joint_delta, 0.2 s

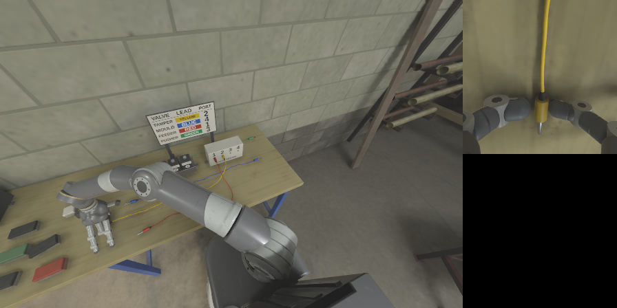R joints -40 76 37 48 -52 72 -138, 467 636 4, -8 12 -99, -99 -8 7, 19, tips 0 -23 156, 30 124 157, 0 20 160, -30 124 157. Torso joints 827. Base. Camera 13 129 834, 62 -23 -75, -34 -94 0

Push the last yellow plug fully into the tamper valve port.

R499506500497501499498495t500502501i500499501m500496500r500499501 B500500500
